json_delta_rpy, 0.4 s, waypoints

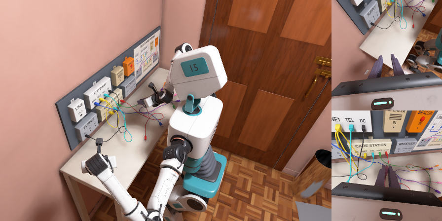R 421 -79 210, 75 -24 -61, -30 -95 1, 12. L 330 419 233, 38 -45 -81, -77 -64 0, 31. Base. Camera -147 877 1117, 29 -70 -66, -90 -43 6

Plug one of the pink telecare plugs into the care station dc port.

{"right": {"position": {"x": 8.4, "y": 70.5, "z": -20.0}, "rotation": {"roll": 0.4, "pitch": 0.0, "yaw": 15.7}, "grip": 0.00}, "left": {"position": {"x": 1.0, "y": -0.5, "z": 0.5}}}
